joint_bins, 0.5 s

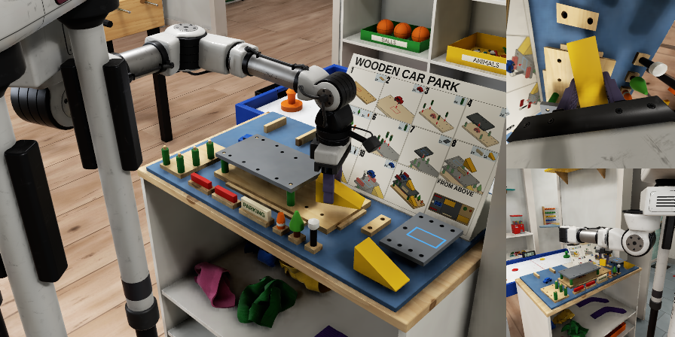R joints 18 88 96 100 -87 -84 -16, 432 -478 84, 0 0 -100, -98 21 0, 43. Torso joints 664. Base. Camera -668 -538 757, 85 18 -49, 18 -98 -4

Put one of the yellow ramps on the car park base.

109 130 132 149 129 132 196 78 127 128 128 128
